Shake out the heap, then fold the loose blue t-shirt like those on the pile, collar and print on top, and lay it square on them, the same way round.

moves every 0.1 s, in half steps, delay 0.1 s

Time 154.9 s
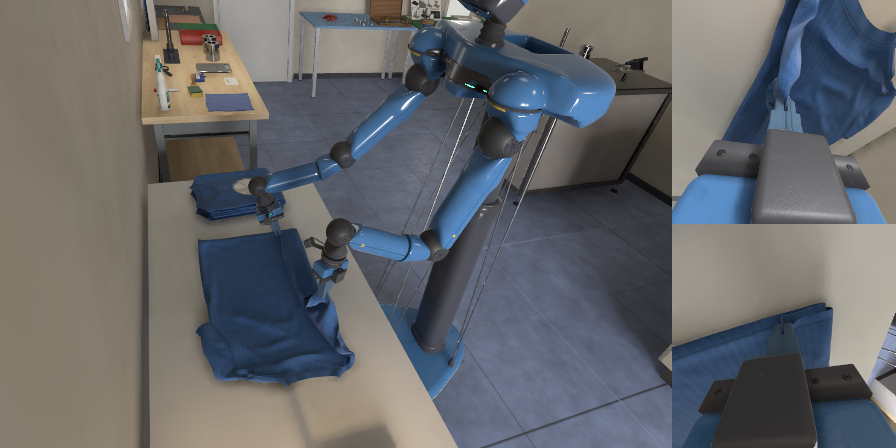C536 R471760577529595511590469531003e526676591 L516730471488599496426488434003e595695498

L513498505499508503500
L510500503499506503500
L505500502500504500500
hold
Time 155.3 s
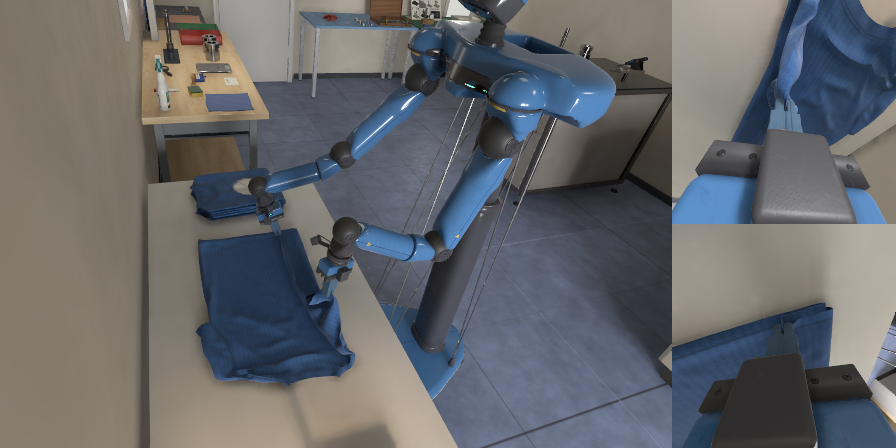C536 R472760577529595511590469531003e526676591 L519729472487599495423487438003e599696499

hold
hold
hold
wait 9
L494500496500498500500
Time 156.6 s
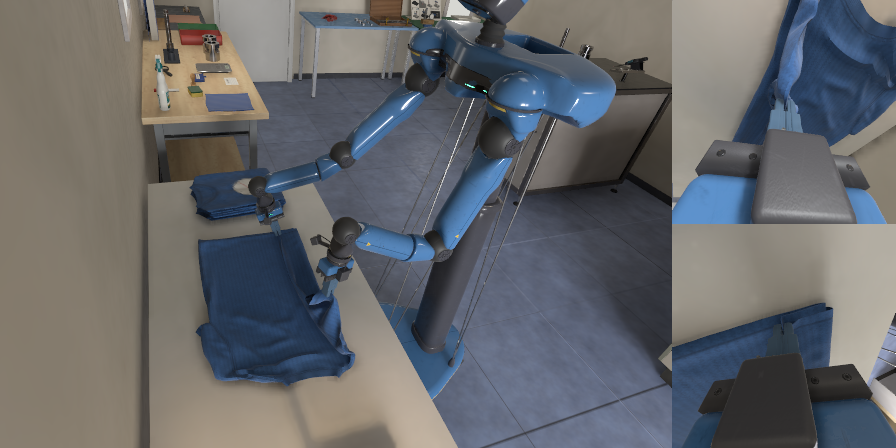C536 R471760577529595511590469531003e526676591 L519729473487599496422487438003e599696499

L488500492500494500500
L481502490501492497500
L473504487501490497500
L468510485503490497500
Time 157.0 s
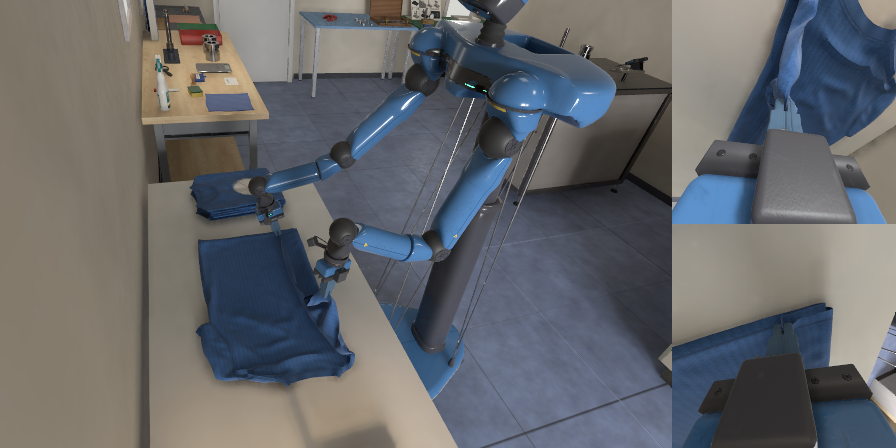C536 R472760577529595511590469531003e526676591 L517730471488599496425488435003e596695498

L463514483503488497500
L455518480503488497500
L452526477503486497500
L448536478503486497500
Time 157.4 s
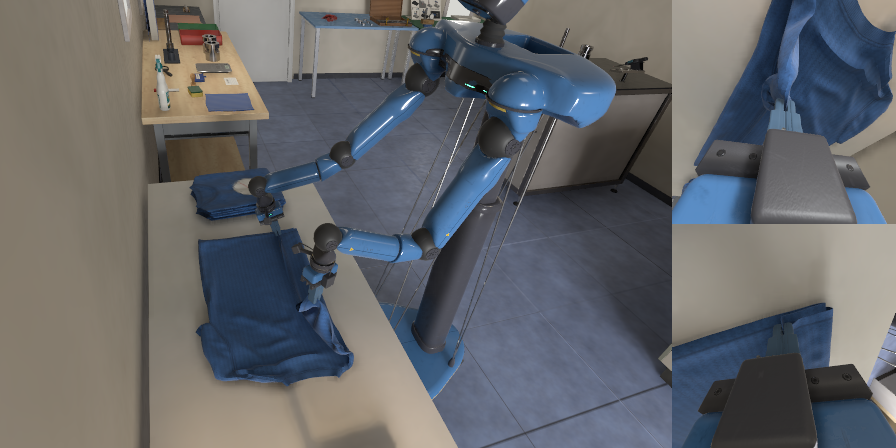C536 R471760577529595511590469531003e526676591 L508733467491600497430492429003e587692495

L448546478501486497500
L451552481501486497500
L456554483503486497500
L466550486501488497500
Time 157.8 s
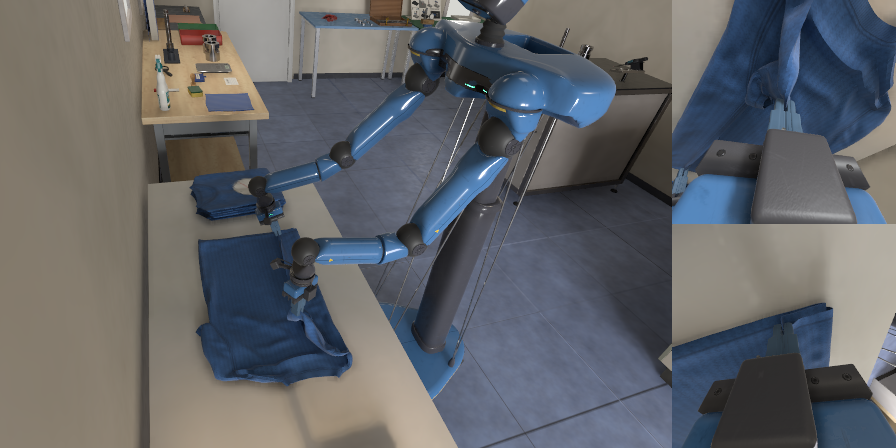C536 R471760577529595511590469531003e526676591 L497743463495600498439496421003e575685490

L474544489501490497500
L482536492501490497500
L488528492501492497500
L491524495501494497500
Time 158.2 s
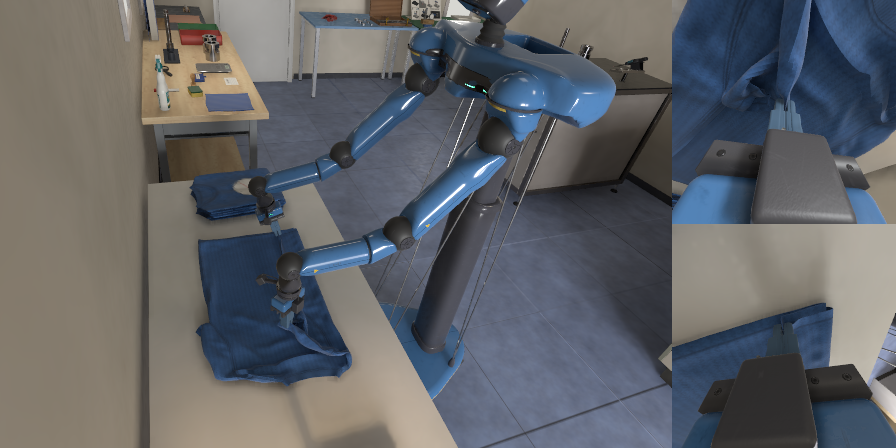C536 R471760577529595511590469531003e526676591 L490753460498600499445498416003e565677487

L494518496
L497512499500496500500
L500508500
L500504500500498500500
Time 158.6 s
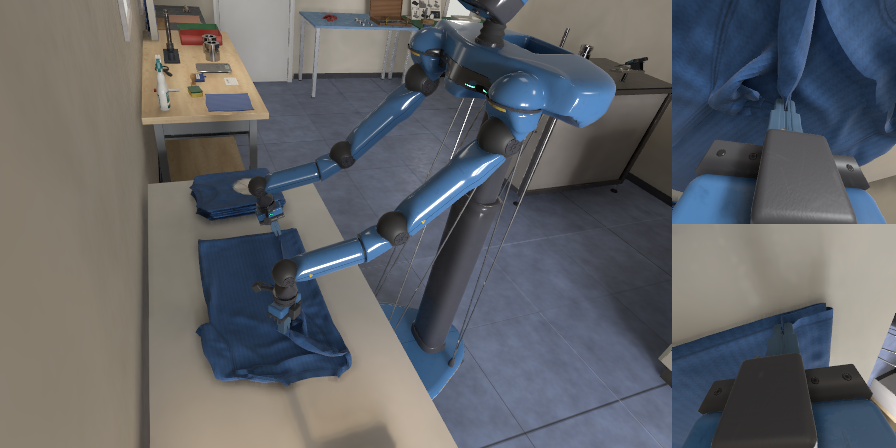C536 R471760577529595511590469531003e526676591 L489758459500600500449500414003e561673485

hold
hold
R500498500500500500540 L502498499499500498539
hold
